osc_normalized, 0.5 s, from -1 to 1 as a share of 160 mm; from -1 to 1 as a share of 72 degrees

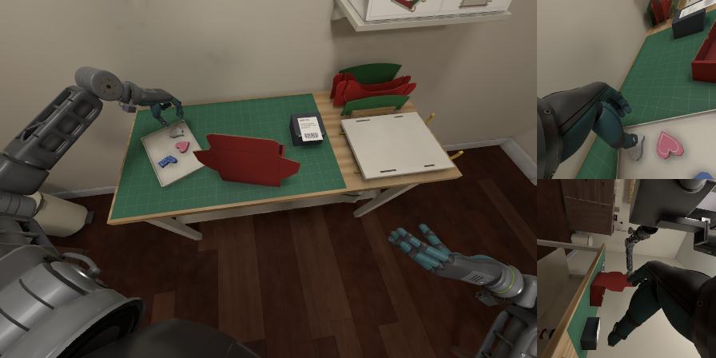R 441 -246 159, 58 72 -37, -66 69 31, 96, tips 15 -12 123, 21 106 124, 4 106 125, -13 107 122. L 494 574 113, 1 0 -100, -99 17 -1, 42, tips 15 -18 124, 24 -75 126, 7 -76 126, -10 -41 66. Base. Camera 215 29 610, 39 20 -90, 46 -89 0

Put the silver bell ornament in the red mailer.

[0.000, 0.000, 0.000, 0.000, 0.000, 0.000, -1.00, 0.000, 0.000, 0.000, 0.000, 0.000, 0.000, 0.000, 0.000, 0.000, 0.000, 0.000, 0.000, -0.010, 0.260, 0.003, -0.001, -0.003, 0.139, 0.11, 0.000, 0.000, 0.000, 0.000, 0.000, 0.000, 0.000, 0.000, 0.000, 0.000, 0.000, 0.000, 0.000, 0.000, 0.000]
